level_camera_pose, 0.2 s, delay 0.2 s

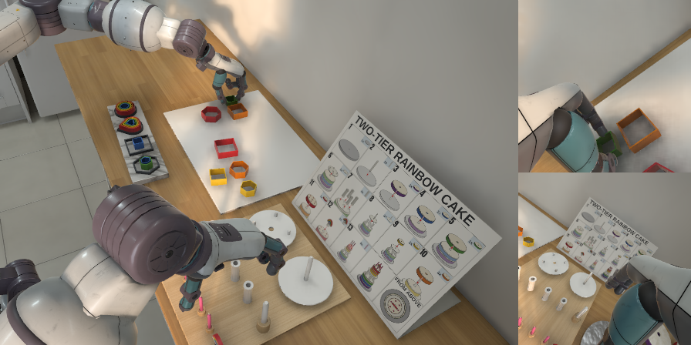R -14 583 352, 0 100 0, 84 0 54, 119, tips 21 -14 152, 30 130 154, 6 130 155. L -48 814 1182, 3 100 1, -92 3 -39, 16, tips 22 -33 153, 23 -84 154, 9 -54 88. Base. Camera 1711, 4 70 71, 100 -6 0
R497646338500600500584500554119t500500500i500500500m500500500 L488704546503600501408503461016t500500500i500500500m500500500 B500500500

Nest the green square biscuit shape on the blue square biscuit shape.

L488698545503600501408503461001t501493498i501507499m500500493
